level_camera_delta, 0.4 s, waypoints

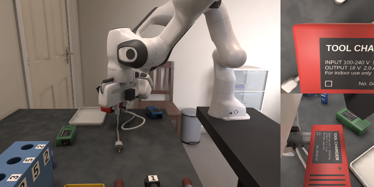R -74 249 804, -41 63 -66, -85 0 52, 50. L -67 252 701, 1 100 -1, 52 0 85, 24. Camera 354, 0 26 97, 100 -2 0

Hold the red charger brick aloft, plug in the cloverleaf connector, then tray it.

R502500499500500500490 L496499503500500500476
